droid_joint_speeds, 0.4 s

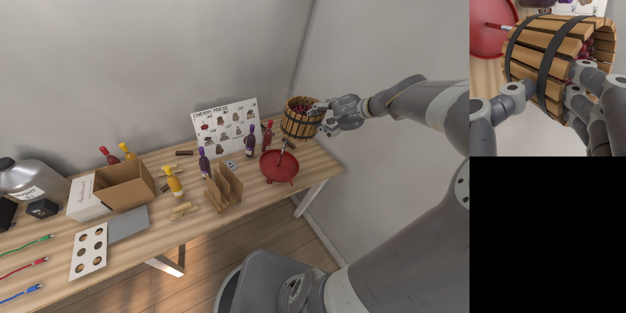R joints 19 4 8 110 34 57 -99, 632 48 425, 51 49 -71, 51 50 70, 13, tips 0 -26 175, 30 17 179, 0 10 177, -30 19 179. Torso joints 755. Base. Camera 14 182 841, 61 21 -76, 32 -95 0

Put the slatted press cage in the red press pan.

[-0.06, -0.15, 0.06, 0.25, 0.12, -0.15, 0.01, 1.00, 0.000, 0.000, 0.000, 0.000, 0.000, 0.000, 0.000, 0.000, 0.000, 0.000, 0.000, 0.000, 0.000, 0.000, 0.000, 0.000]
